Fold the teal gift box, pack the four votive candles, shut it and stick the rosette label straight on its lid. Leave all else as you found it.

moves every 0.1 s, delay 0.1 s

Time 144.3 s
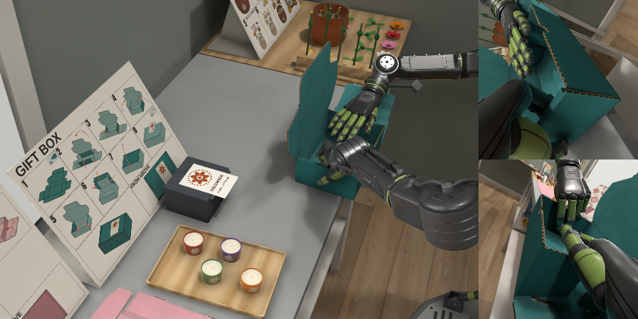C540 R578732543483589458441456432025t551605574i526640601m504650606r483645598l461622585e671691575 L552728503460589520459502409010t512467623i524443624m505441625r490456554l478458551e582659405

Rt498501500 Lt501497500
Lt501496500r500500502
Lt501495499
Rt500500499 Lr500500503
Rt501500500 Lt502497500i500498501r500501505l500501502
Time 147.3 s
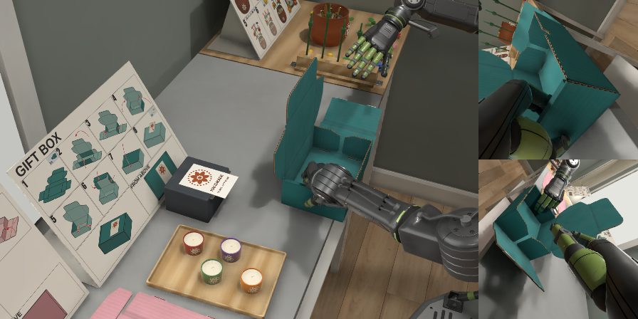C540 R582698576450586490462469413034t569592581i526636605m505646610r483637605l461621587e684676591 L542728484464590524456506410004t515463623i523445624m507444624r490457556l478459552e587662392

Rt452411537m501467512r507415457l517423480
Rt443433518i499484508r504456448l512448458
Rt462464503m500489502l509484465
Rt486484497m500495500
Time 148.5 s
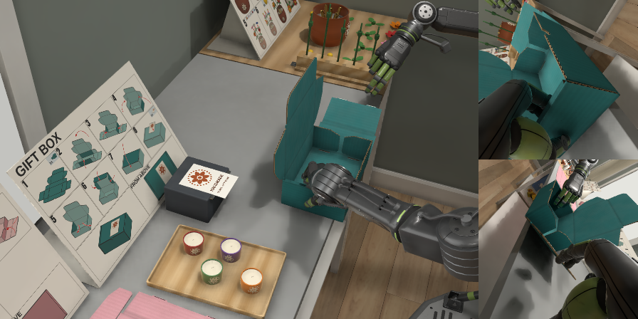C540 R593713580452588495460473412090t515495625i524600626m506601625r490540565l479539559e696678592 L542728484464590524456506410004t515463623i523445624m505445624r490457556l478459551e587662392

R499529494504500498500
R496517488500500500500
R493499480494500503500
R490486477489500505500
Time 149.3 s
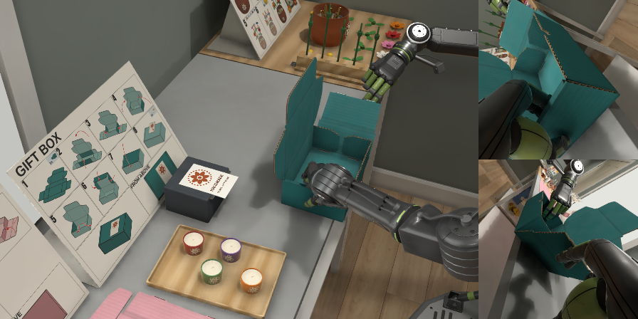C540 R586715566445581480463454419092t515494625i524601626m506600625r490540566l478539560e693686586 L542728484464590524456506410004t515463623i523445624m505445624r490457556l478459551e587662392

R481485479494500503500t500513502i500495501m500493500r500500497
R481487479497500502500t500511501i500497500m500494500r500500497l501501497
R481489479498500501500t500507500i500499500r500500497
R482493478497500502500t500504499i500501499m500498500r500500497l501501498
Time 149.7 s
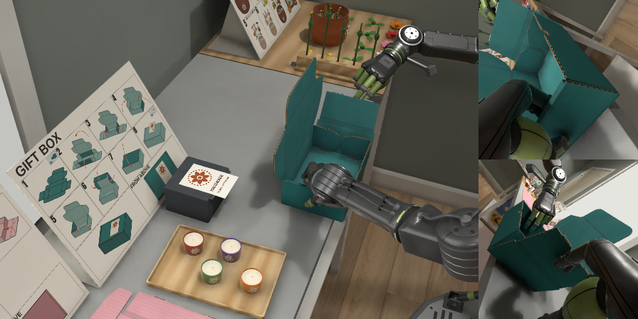C540 R578709557442577473465446423067t515509627i523591628m506592625r490540562l479540556e686689583 L542728484464590524456506410004t515463623i523445624m505445624r490457555l478459551e587662392

R484498478496500502500t500502499i500502499m500499500r500500497l500500498e485505491 Lt501477490
R485500478495500502500i500502498m500499500l500500498e486506490
R485501478495500503500t500489499i501509498m500503500r500500506l500499504e486508487
R486502476495501503500t500488499i501504497l500499506
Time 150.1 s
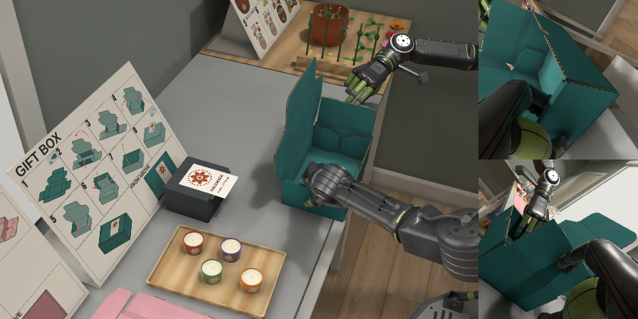C540 R570708548440573467466440427063t515512626i523589628m506590625r490540559l479540553e680691579 L542728484464590524456506410004t514463623i523445624m505445624r490457556l478459551e587662392

R488502475496500502500t500492499i501508498m501500500
R490504475498500501500t500499499i500502498m500498500
R490507475501500500500t500502499i500500499m500497500
R491509476506500498500t500503500m500496500
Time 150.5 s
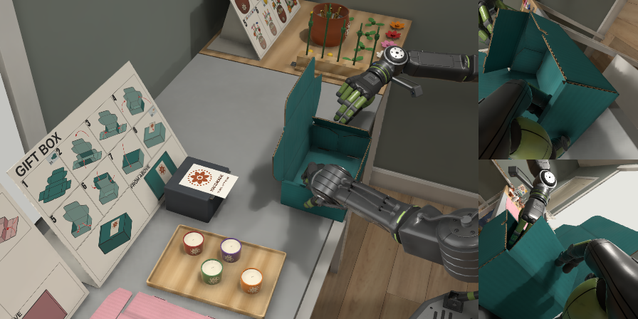C540 R565710537438570464468436430074t515502625i523593626m506591626r490540566l479539559e675695573 L542728483464590524456506410004t514464623i523445624m505445624r490457556l478459551e588662392

R492510481512500495500t500505500i501496500m500496500
R494509486516500493500t500505500i501496500m500495500
R497509491517500493500i500495500m500496500
R499508495517501493500t499504500i500495500m500496500e486482509
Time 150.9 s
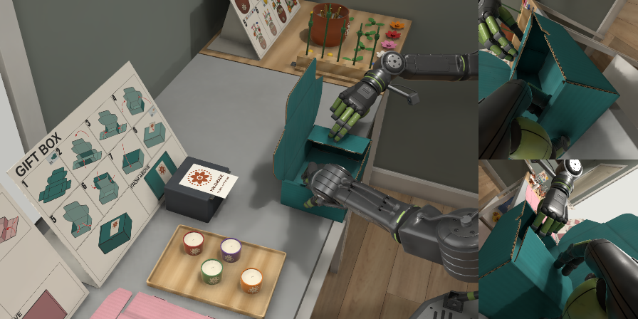C540 R561715530444580478464452420064t516508624i524588625m506586626r490540566l479539559e669693572 L542728483464590524456506410004t514464623i523445624m505445624r490457556l478459551e587662392

R499508498517501493500t499504500i500495500m500496500e485482507
R499507499517500493500t500504500i500495500m500496500
R500508499517500493500t500499500i500499500m500499500
R501507501517500493500t500506500i500498500m500497499r500500499l500500499
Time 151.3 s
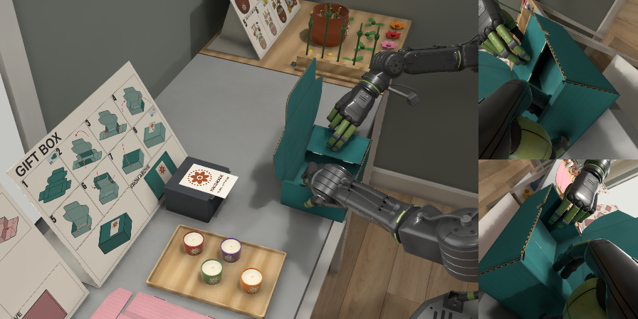C540 R561719529453589499460478411055t515512624i523584625m506581626r490540566l479539559e663685575 L542728483464590524456506410004t514464623i523445624m505445624r490457556l478459551e587662392

R501507502516500493500i500498500m500498499r500501498
R501507503515500493500t500507499i500496500m500496499l500501498
R502506505514501494500t500506499i500495500m500496500r500501498
R502504504511501496500i500495500m500496500
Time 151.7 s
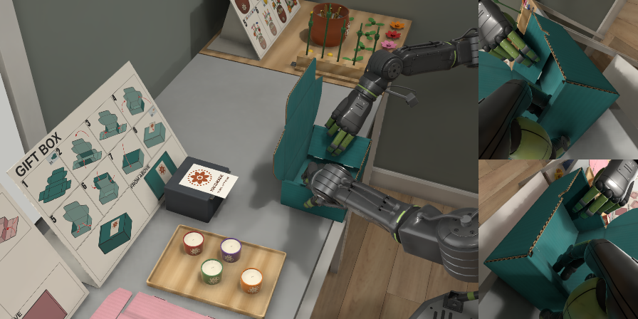C540 R561722530462591517459500409048t515517624i523582625m506578625r490541564l478539558e656681574 L542728483464590524456506410004t514464623i523445624m505445624r490457556l478459551e587662392

R502502502505500498500t500504500i500495500m500496500l501500499
Rt500503500i500495500m500496500
R501499501t500503500i500495500m500496500
Rt500503500i500495500m500496500
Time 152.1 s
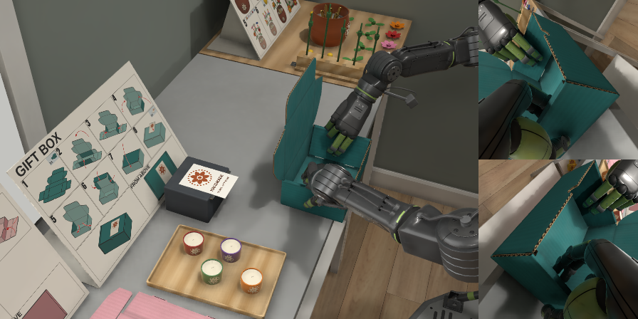C540 R562723531466590526458510410039t515522624i523578625m506575625r490541563l479540557e654680573 L542728483464590524456506410004t514464623i523445624m505445624r490457556l478459551e587662392

Rt500503500i500495500m500496500
Rt500503499i500495499m500496499
Rt500503499i500495499m500495499
Rt500503500i500495500
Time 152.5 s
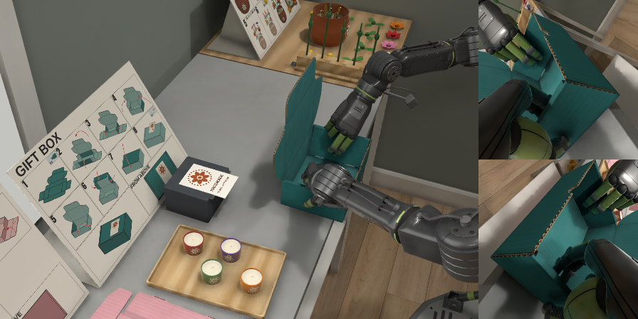C540 R562724531466590526458510410033t515526623i524575625m506572625r490541563l479540557e654680573 L542728483464590524456506410004t514464623i523445624m505445624r490457556l478459551e587662392

Ri500496500
Ri500496499m500496499
Rt500502500i500495499m500496499
Rm500496499r500500499
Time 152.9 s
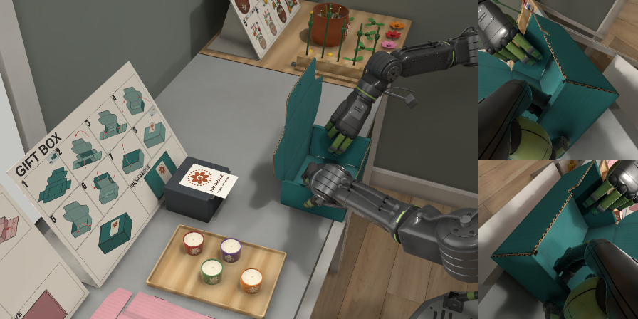C540 R562724531466590526458510410027t515529623i524573625m506569625r490541563l479540557e654680573 L542728483464590524456506410004t514464623i523445624m505445624r490457556l478459551e587662392

Rt500502500 Lt501477490i498512495m501512493
Ri499496500m500496500l500500499
Rt500502500i499496500r500500498l500500498 Lm500511494
Ri499495499m500496499 Lm498509495
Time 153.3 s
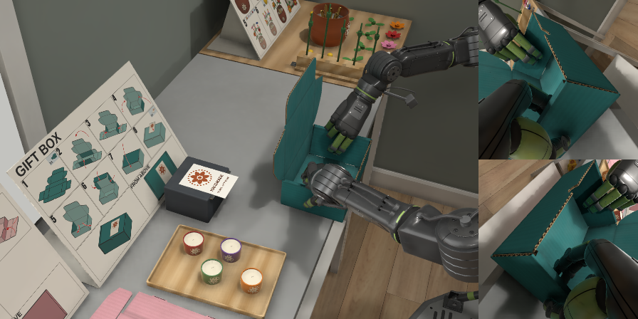C540 R562724531466590526458510410024t516530624i524571625m506568625r490541562l479540556e654680573 L542728483464590524456506410004t514464623i524445624m508445623r490457556l478459551e587662392

Rm500496499r499501497l500501498 L502502499499500500500
Ri500497500
Rt500499500i500499500m500498500r499500500
Rt500501500i500498500r500499502l501499502
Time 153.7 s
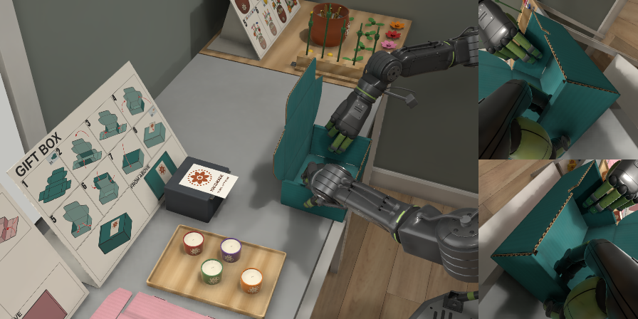C540 R562723531466590526458510410022t516530624i523569625m506566625r490542559l478541554e654680573 L542728483464590524457506410004t514464623i524445624m507445623r490457556l478459551e587662392

R501497501t500507498i500495499m500495498l501499501
R501496501500499500500t501510497i499493498m500493497r500501500
R501496501t501510497i499492498m499492497l500501499
R501498501499500500500t501511496i499492498m499491497r500501499
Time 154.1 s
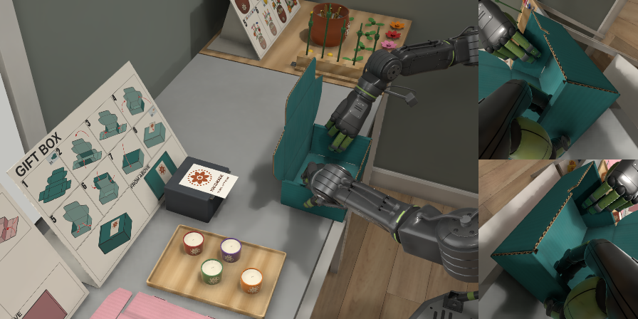C540 R562723531466590526459510409019t516532623i523568625m507566625r490541560l479540555e654679573 L542728483464590524457506410004t514464623i524445624m507445623r490457556l478459551e587662392

R502499501495500502500t501512496i499492498r500500499
R503501502490500505500t501513496i499492498m500491497r500500499
R503501503487500506500t501514496i499492498r500501498l500500499
R503501503486500506500t501515495i499492498m500491496r500501498l500500498
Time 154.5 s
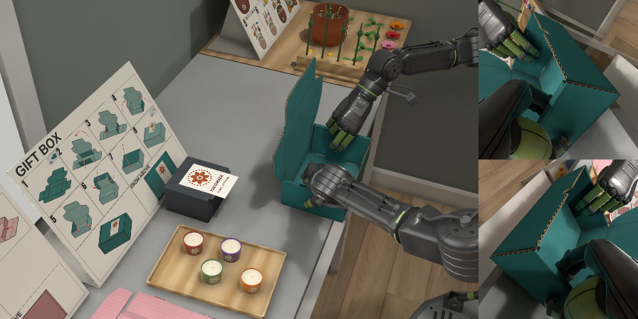C540 R562723531461591516459499409017t515533623i523566625m506564625r490542559l478541554e657681574 L542728483464590524457506410004t514464623i524445624m507445623r490457556l478459551e587662392

R502501502486500506500t501515495i499491498m499490496r500501498l500501498
R502501502487500505500t502515495r500501498
R502500502487499505500
R502501501487499506500m500489496l500500499
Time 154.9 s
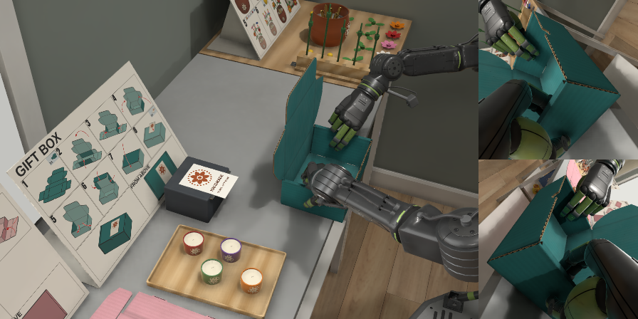C540 R562723532454589498460477411015t514534622i523565625m506564625r490543557l478542552e663685576 L542728483464590524457506410004t514464623i524445624m507445623r490457556l478459551e587662392

R503502501487500506500t504517494i499491497m500487495
R503502501487500505500t504519493i499489497m500486494
R502502500492500503500t505520492i499488496m499484492
Rm499483492
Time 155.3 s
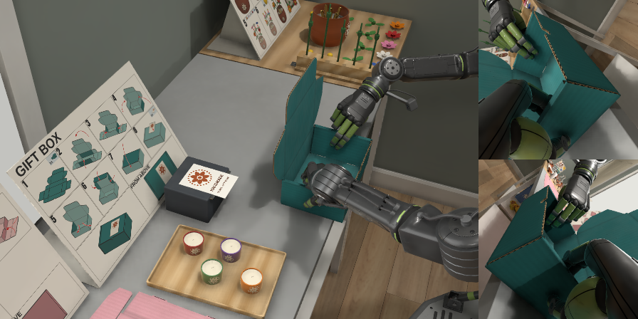C540 R562723533447583483462459417014t513536622i523565625m507565626r490543556l478542551e668691574 L542728483464590524457506410004t514464623i524445624m507445623r490457556l478459551e587662392

Rt506520493i498487496
R501501498m498482491
R501499500500500500500
Lt502477491m498510495
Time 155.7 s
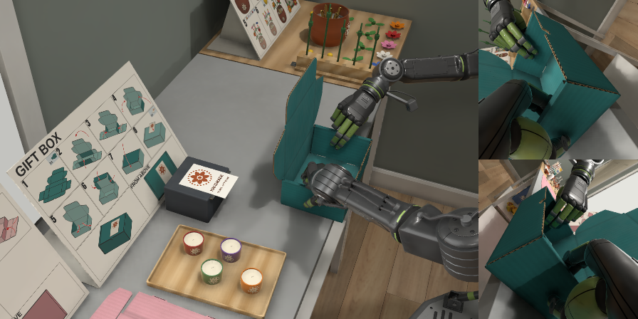C540 R562723533446583482462458417014t513536622i523565625m506565626r490543556l478542551e669691574 L542728483464590524457506410004t514464623i524445624m507445623r490457556l478459551e587662392

hold
hold
Rt506517494i499489496m500485493 Lm500511494
Rt503507498i500495499m500493497
Rt500499500i500501500m500501500
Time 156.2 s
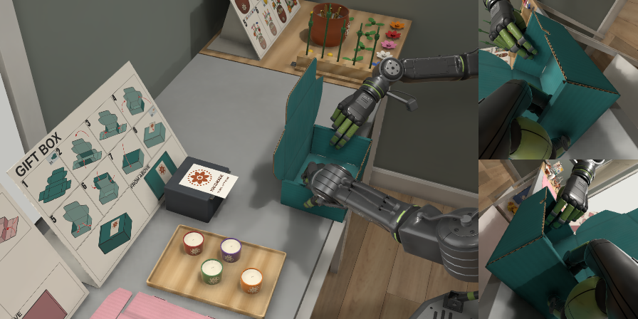C540 R562723533447583483462458417014t513536622i523565625m506565626r490543556l478542551e669691574 L542728483464590524457506410004t514464623i524445624m506445623r490457556l478459551e587662392

Rt500497500i500503500m499503500
Rt500497500
hold
hold
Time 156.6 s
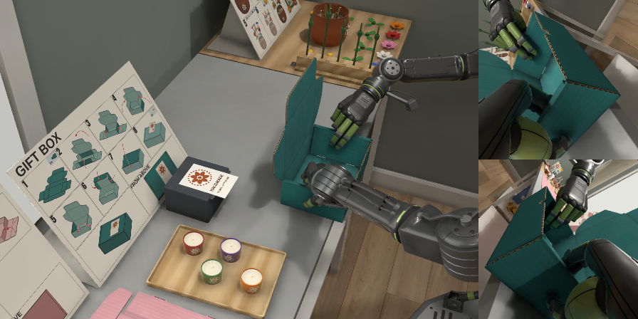C540 R562723533446583482462458417021t513533622i523569626m505569627r490543556l478542551e669691574 L542728483464590524457506410004t514464623i524445624m507445623r490457556l478459551e587662392

R500500499506500498500
R499501497513500494500t502494502i500497499m501497498r500497508l501498506
R499501496517500493500t502493502r500498506
R499500497518500493500t502494502i500499500r500498508l501498507
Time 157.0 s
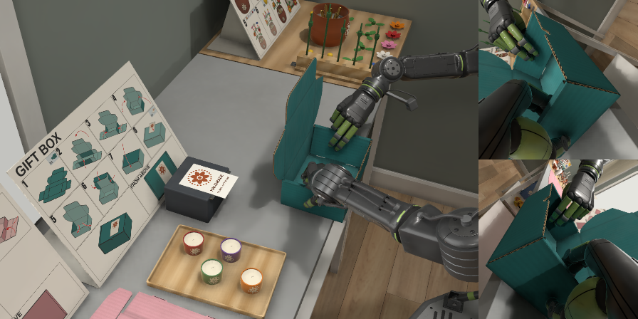C540 R562724533448585487462464415022t513532622i523569625m505569626r490543557l478541551e667689575 L542728483464590524457506410004t514464623i524445624m507445623r490457556l478459551e587662392

R499499498517500492500t501502500i500499500m500497499r500499503
R499499498517501492500t501508498i500497499m500496499r500500499l500500499
R499500498518501493500t501509498i500495499m500496499r500500497l501500497
R498499498517500493500t500506499i500497500r500500497l501501497
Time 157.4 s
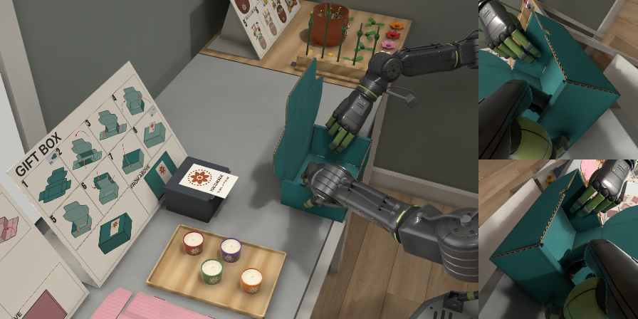C540 R562724532460591513459495409022t516530624i524568625m506566624r490540564l479539558e658682575 L542728483464590524457506410004t514464623i524445624m507445623r490457556l478459551e587662392

R499499500512500495500t500503500r500500497l501501498 Li497513494m499510495
Rt499503499m500499500l500500498
Rt499501500i500499500r500500497l500500498
Rt499502499m500499500r500501498l500501498
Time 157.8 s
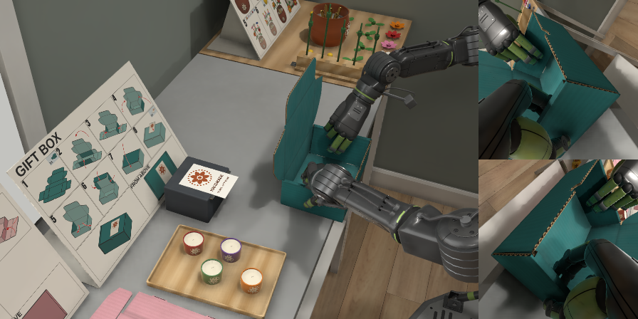C540 R561724531467590529459514410020t516531624i524568625m506565624r490540560l479540555e652679572 L542728483464590524457506410004t515464623i524445624m507445624r490457556l478459551e587662392

Rt500510497i499494499m500495499l500501499
Rt501520493i498489497m500491497
Rt502524490i498486496m500488495r499501499l500501499
hold
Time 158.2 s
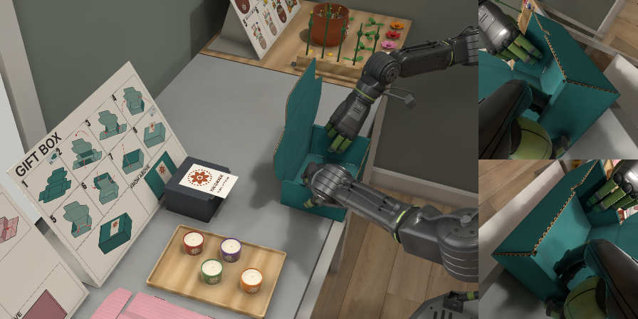C540 R561724531467590529459514410019t516532623i523567625m506565624r490541558l479541553e652679572 L542728483464590524457506410004t515464623i524445624m507445624r490457556l478459551e587662392

R502501502495500502500t502525490i499486496m499486495r500501498l500501498
R503502502489500504500r500501498
R503502503485500506500
R503502503484500507500
